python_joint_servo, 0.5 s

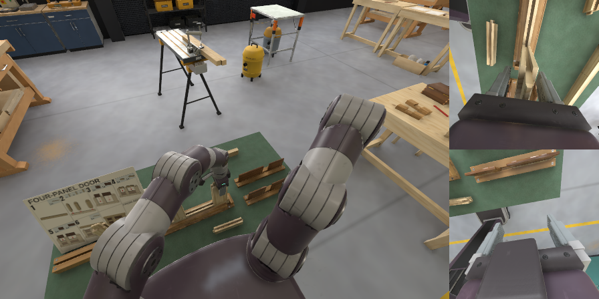R joints 60 20 29 102 0 28 -60, 239 -501 1024, 0 0 -100, 0 -100 0, 94. L joints -47 56 14 67 0 42 -43, 401 -181 952, 0 0 -100, 100 -2 0, 54. Torso joints 822. Base. Camera 14 -36 1695, 60 -27 -75, -41 -91 0
right.servo_j([1.048, 0.351, 0.514, 1.781, -0.001, 0.496, -1.047])
right.gripper.move(0.094)
left.servo_j([-0.826, 0.982, 0.253, 1.169, -0.004, 0.738, -0.759])
left.gripper.move(0.054)
torso.move(0.822)
base.move(0.000, 0.000, 0.000)

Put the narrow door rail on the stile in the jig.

right.servo_j([1.048, 0.350, 0.514, 1.782, -0.002, 0.495, -1.047])
left.servo_j([-0.824, 0.975, 0.255, 1.175, -0.003, 0.734, -0.760])
